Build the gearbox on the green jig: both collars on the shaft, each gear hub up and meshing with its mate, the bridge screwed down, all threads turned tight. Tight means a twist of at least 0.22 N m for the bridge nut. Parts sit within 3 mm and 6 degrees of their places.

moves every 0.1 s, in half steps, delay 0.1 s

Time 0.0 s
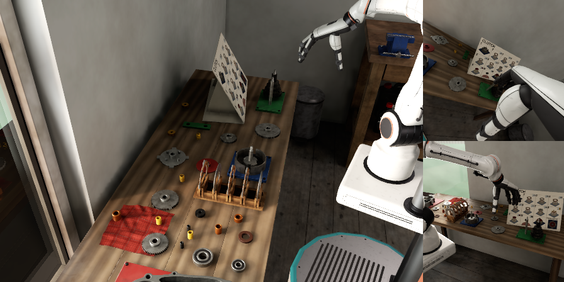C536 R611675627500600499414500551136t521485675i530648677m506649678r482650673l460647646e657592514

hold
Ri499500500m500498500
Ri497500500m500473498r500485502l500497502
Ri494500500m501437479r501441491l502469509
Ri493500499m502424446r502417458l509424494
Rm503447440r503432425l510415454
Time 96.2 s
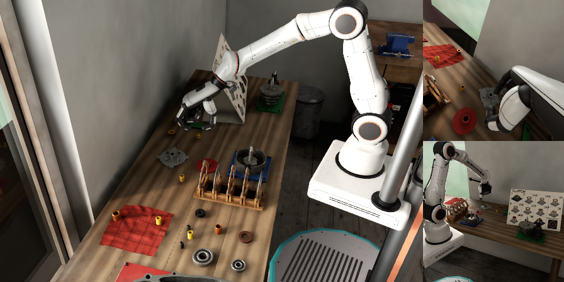C536 R486715561499599485400498495021t524537655i524597657m509562605r486557594l470556584e600599541

R438520425
R436520422504502503500
R436520422
R438518425502502502500
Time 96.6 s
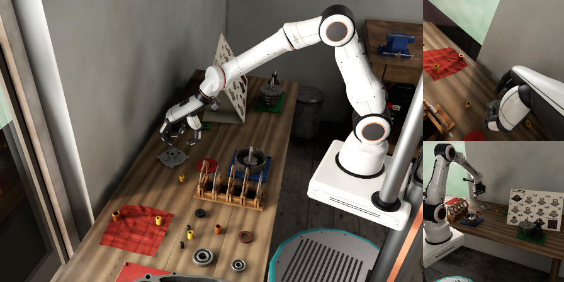C536 R470721542499599488400498497021t524537655i524597657m509562605r486557594l470556584e591603537

R438518425502502502500
R438518425502502502500
R437520427501502504500
R436520424501502504500
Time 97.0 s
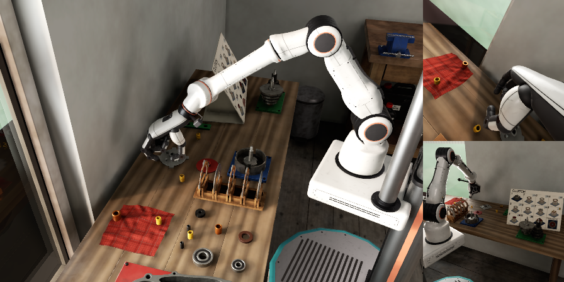C536 R456726526499599490400499499021t524537655i524597657m509562605r486557594l470556584e580609532

R437520427504502503500
R438520425
R436522424502502502500
R437522427502504502500
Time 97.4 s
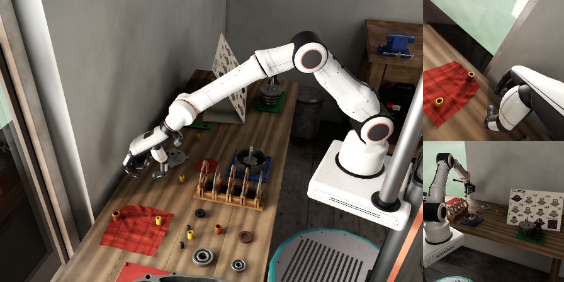C536 R442731509499600492400499500021t524537655i524597657m509562605r486557594l470556584e569618525

R439522427
R437522427502502502500
R442522434
R447522439501502504500
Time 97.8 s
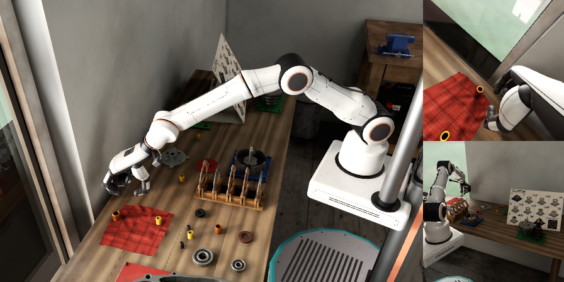C536 R428736492499600493400500501021t524537655i524597657m509562605r486557594l470556584e559632517

R461518455
R474510473
R486506486
R493506493
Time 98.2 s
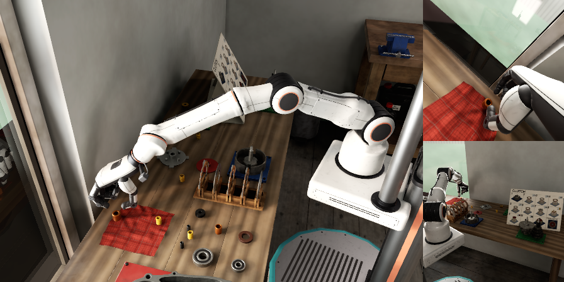C536 R420740483498600494400499502021t524537655i524597657m509562605r486557594l470556584e552645511

hold
hold
hold
hold
hold
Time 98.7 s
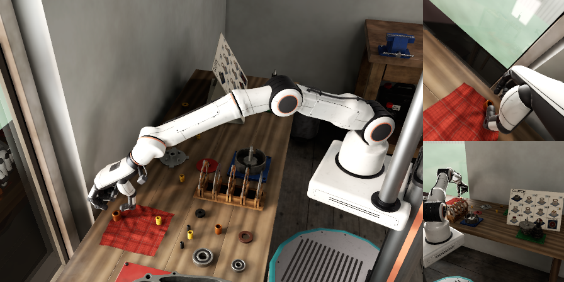C536 R419741483498600493400498502021t524537655i524597657m509562605r486557594l470556584e552647511

R504496503
R503496505
hold
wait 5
R508508499
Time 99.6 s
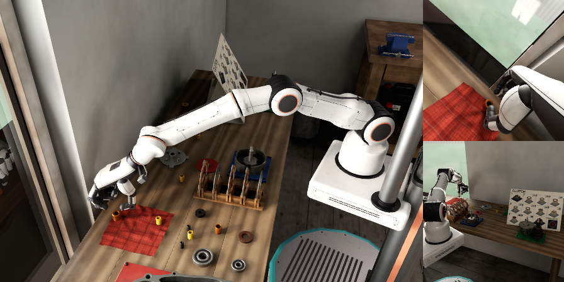C536 R419741483498600493400498502021t524537655i524597657m509562605r486557594l470556584e552646511

R513518496500500498500
R511526496
R504526499
R502522502
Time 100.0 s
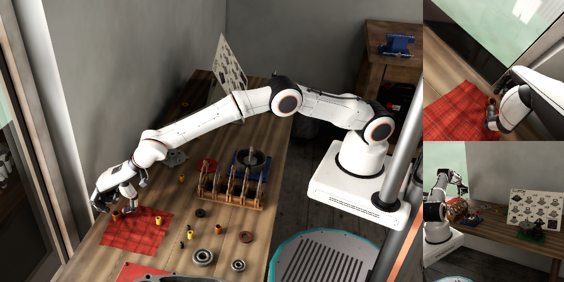C536 R421744482499600494400499502021t524537655i524597657m509562605r486557594l470556584e552647510

R502514502
R504506503
R504502501
hold
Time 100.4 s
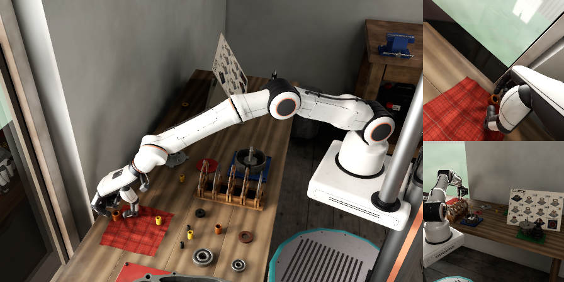C536 R421749483499600494400499502021t524537655i524597657m509562605r486557594l470556584e551649510

R502498500
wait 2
Rt500503500i500497500
Rt500508500i501491500
Rt500511500i501488500
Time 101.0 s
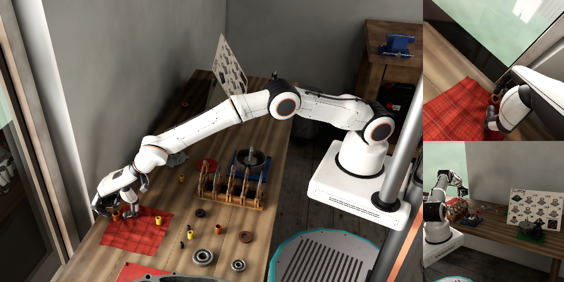C536 R421749483499600494400499502020t524537655i524596657m509562605r486557594l470556584e551649510

Rt500509500i501489500
Rt500496499i500499499
Rt501501496i502494495m500500498r500500498l501500499
Rt502510493i503487492m500500495r500500496l501500496
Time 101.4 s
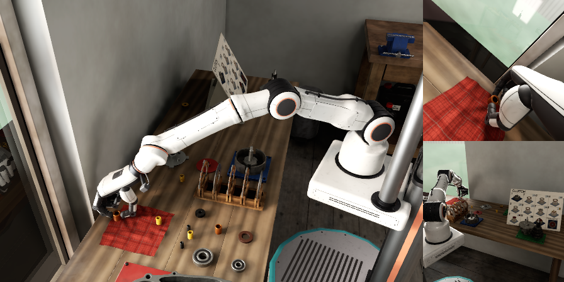C536 R421749483499600494400499502010t524543656i525588658m509562605r486557594l470556584e551649510

Rt502517493i503484492r500500496
Rt501515494m500500495r500500496l501501496
R502492500t501516494i502485494m500500496r500500496l501501496
R504490501t501512496i501489496m500500496r500500496
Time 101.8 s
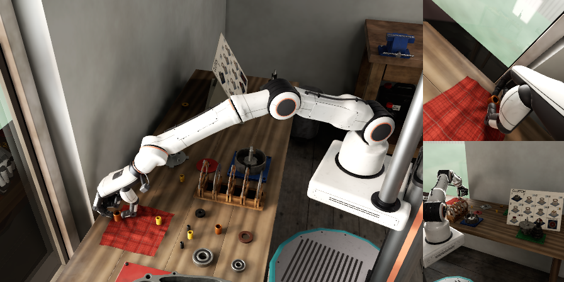C536 R421749483499600494400499502009t524543654i526586655m509562599r486557589l470556580e551649510

R507482505t501508498i501492498m500500496r500501496l500501497
R514478514m500500496r499501496l500501497
R531474536t501509497i501491496m500500496r499501496l500501497
R548472555t502510496i502491495m500501496r499501497l500501497
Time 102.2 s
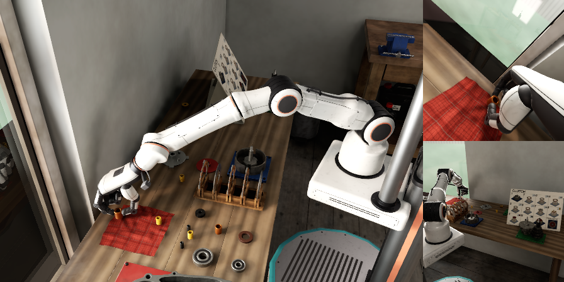C536 R422746484498600494400498502009t524543654i525586657m509562594r486557584l470558575e552646511

R558468568t502512495i502489494r500502498
R563470573t502514495i503487494m500502498r500502498l500501499
R566472576t502516494i503486493
R565474574t502517493i503484492r499502499
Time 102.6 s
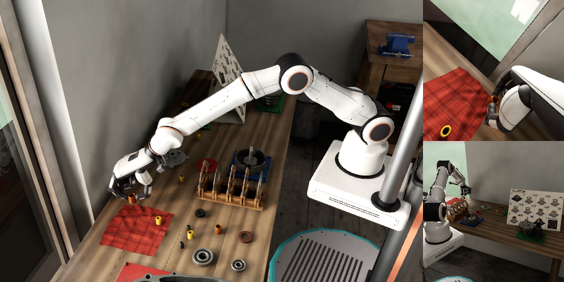C536 R433740498497600493400498502010t525543654i525586656m509563590r486559581l469559573e560629518

R564474576t502518492i502483491
R566474576
R564474576r500501499
R564476576
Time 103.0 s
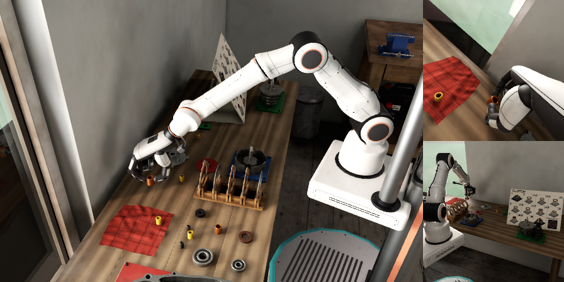C536 R447735514497600493400497502010t525543654i525586657m509564589r485561580l469559573e571617525

R564474578
R566474578
R566474578
R566476578
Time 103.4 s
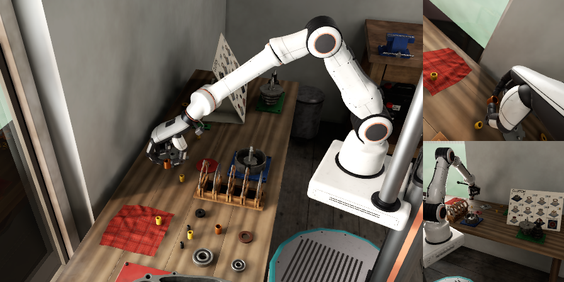C536 R461730531497600493400498503010t525543654i525586657m509564589r486561580l469559572e581608531

R566476578500498498500
R566478576
R564478576
R566478578
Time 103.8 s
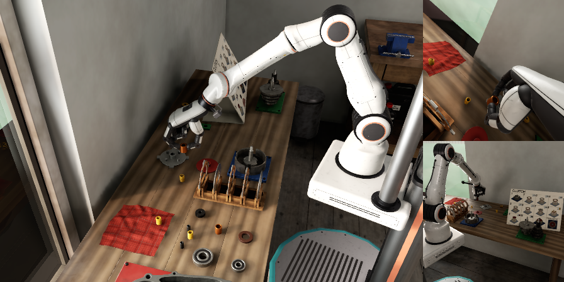C536 R475725547497600493400497502010t525543654i525586657m509564589r486561580l469559572e592602536

R564478578
R568478580
R566478578
R566478578
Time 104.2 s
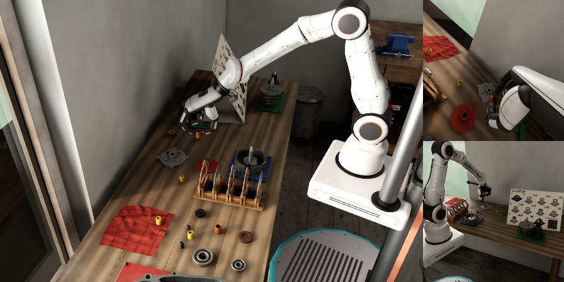C536 R489720565497600493400497502010t525543654i525586657m509564589r486561580l469559572e602598540

R562478575
R564476576
R564474578
R562472575
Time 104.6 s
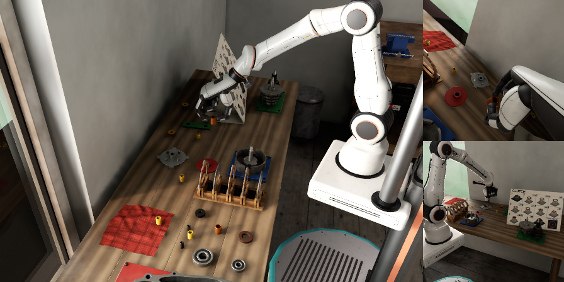C536 R503715581497600493400497502010t525543654i525586657m509564589r486561580l469559572e610596542

R562470575
R562466577
R562468577
R564468578
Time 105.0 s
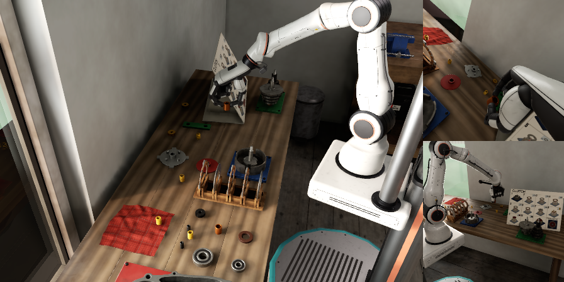C536 R516709598497600493400497502010t525543654i525586657m509564589r486561580l469559572e615595543

R564468578
R562470575
R562470575
R564472578
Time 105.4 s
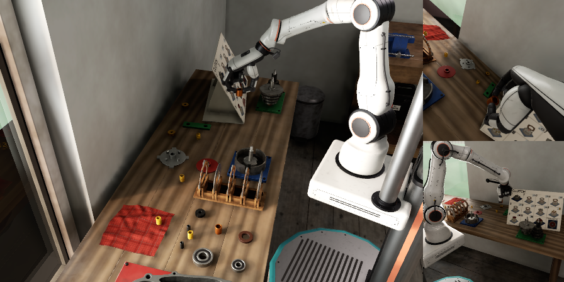C536 R530703614497600493400497502010t525543654i525586657m509564589r486561580l469559572e618595547

R566472578
R564474578
R564476578
R564480578
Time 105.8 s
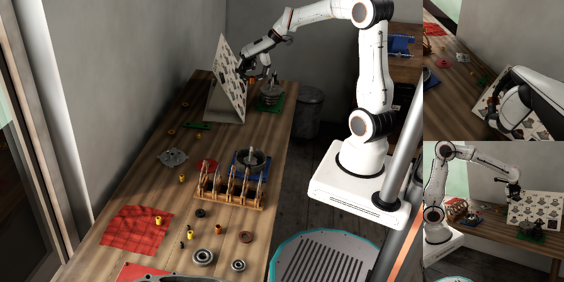C536 R544697631497600493400497502010t525543654i525586657m509564589r486561580l469559572e620597553

R564486578
R564492576
R565502574
R563514571
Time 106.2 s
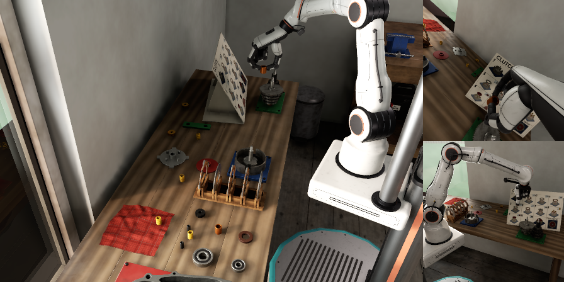C536 R558694649497600493400497502010t525543654i525586657m509564589r486561580l469559572e621600563

R556530566
R544542554
R527540531502500498500
R514530514
